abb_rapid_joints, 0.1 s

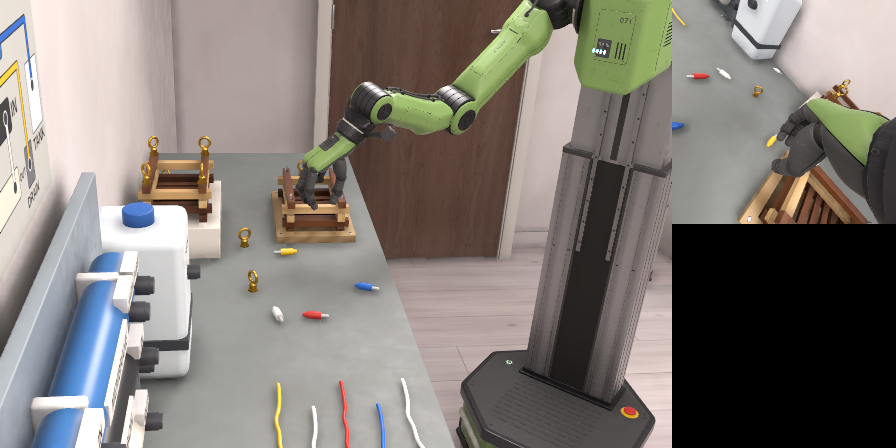R joints 39 18 70 -76 21, 664 -359 120, -2 -3 -100, 88 -48 0, 30, tips 15 24 125, 24 69 126, 6 69 126, -10 40 66. Torso joints 795. Base. Camera 1862 528 784, -73 -52 -43, -60 80 5
MoveAbsJ [39.1,18.4,69.9,-76.1,20.6], vmax, fine, tool0;
g_MoveTo 30.2;
Set_thumb [14.5,24.1,124.8];
Set_index [23.7,69.3,125.8];
Set_middle [6.0,69.3,125.6];
Set_ring [-10.1,40.1,66.2];
Set_torso [795.2];
Set_base [0.0,0.0,0.0];

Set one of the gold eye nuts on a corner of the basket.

MoveAbsJ [39.5,15.2,70.2,-74.9,17.4], vmax, fine, tool0;
g_MoveTo 30.0;
Set_thumb [14.7,24.2,124.8];
Set_index [23.8,69.9,125.8];
Set_middle [5.3,69.6,125.6];
Set_ring [-10.0,39.9,66.6];
